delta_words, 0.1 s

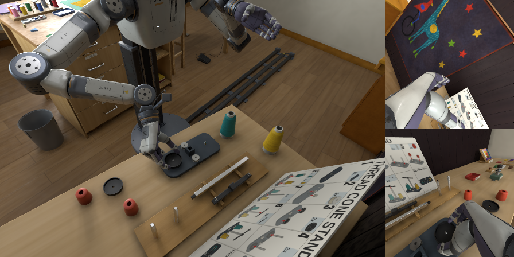R -60 566 391, 59 76 -26, -39 -1 -92, 39, tips 15 2 125, 15 67 126, 7 45 62, -10 43 56, -22 42 50. L 225 253 708, -4 2 -100, -97 -22 4, 96, tips 15 12 123, 21 -106 124, 4 -106 125, -13 -107 122, -28 -104 102. Base. Camera 601, 2 73 69, 100 -2 0

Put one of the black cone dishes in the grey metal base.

R down 5 close 15t500519500i503483495m500500500r500500500l500500500 B500500500
